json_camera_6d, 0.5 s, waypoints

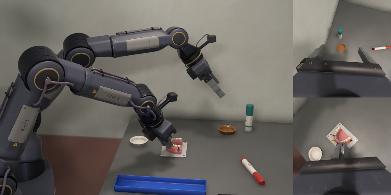R 63 143 1422, 34 62 70, 67 37 -65, 10. L 238 -34 1520, 64 71 28, 1 36 -93, 110. Camera 1537, -1 -93 -36
{"right": {"position": [0.063, 0.143, 1.422], "rotation": [0.663, -0.691, 0.288, 0.666, 0.368, -0.649], "gripper": 0.010}, "left": {"position": [0.238, -0.034, 1.520], "rotation": [0.764, -0.605, -0.223, 0.010, 0.357, -0.934], "gripper": 0.110}}

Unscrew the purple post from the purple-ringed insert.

{"right": {"position": [0.065, 0.146, 1.425], "rotation": [0.668, -0.688, 0.282, 0.659, 0.372, -0.654], "gripper": 0.000}, "left": {"position": [0.238, -0.034, 1.520], "rotation": [0.769, -0.598, -0.225, 0.010, 0.362, -0.932], "gripper": 0.110}}
